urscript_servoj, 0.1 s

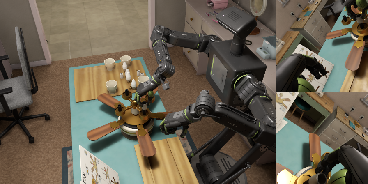R joints 106 11 -98 98 66 -86 95, 491 33 271, 5 -1 -100, 99 -10 5, 19, tips 15 28 124, 24 61 126, 6 63 125, -10 43 56, -22 42 51. L joints 121 77 -96 102 107 -75 -7, 433 346 367, 0 -1 -100, -82 57 0, 49, tips 15 -15 124, 24 -78 125, 6 -79 126, -9 -40 66, -22 -39 60. Torso joints 461. Base. Camera 709 1088 1220, -14 -77 -63, -98 21 -4
servoj([1.8527, 0.1948, -1.7077, 1.7124, 1.1466, -1.4923, 1.6557]) # right
rq_move(206) # right
set_thumb([0.015, 0.028, 0.124]) # right
set_index([0.024, 0.061, 0.126]) # right
set_middle([0.006, 0.063, 0.125]) # right
set_ring([-0.010, 0.043, 0.056]) # right
set_little([-0.022, 0.042, 0.051]) # right
servoj([2.1142, 1.3406, -1.6802, 1.7827, 1.8747, -1.3170, -0.1191]) # left
rq_move(126) # left
set_thumb([0.015, -0.015, 0.124]) # left
set_index([0.024, -0.078, 0.125]) # left
set_middle([0.006, -0.079, 0.126]) # left
set_ring([-0.009, -0.040, 0.066]) # left
set_little([-0.022, -0.039, 0.060]) # left
set_torso([0.461])
set_base([0.000, 0.000, 0.0000])

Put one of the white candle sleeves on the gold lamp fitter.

servoj([1.8579, 0.1853, -1.7486, 1.7935, 1.0335, -1.5128, 1.7614]) # right
rq_move(246) # right
set_thumb([0.016, 0.042, 0.120]) # right
set_index([0.023, 0.054, 0.123]) # right
set_middle([0.006, 0.056, 0.123]) # right
set_ring([-0.010, 0.044, 0.055]) # right
set_little([-0.021, 0.041, 0.051]) # right
set_thumb([0.015, -0.014, 0.124]) # left
set_little([-0.021, -0.039, 0.059]) # left
set_base([0.000, 0.000, 0.0001])
